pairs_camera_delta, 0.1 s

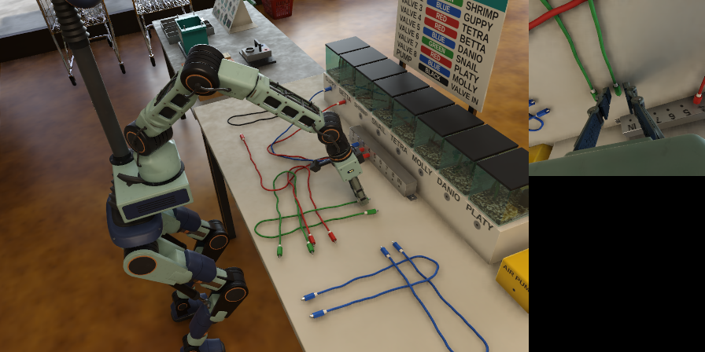R 287 57 1302, 43 65 63, -22 -60 77, 30. Base. Camera 929, -10 -77 -63

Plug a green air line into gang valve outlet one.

position x=+1 y=+6 z=+5
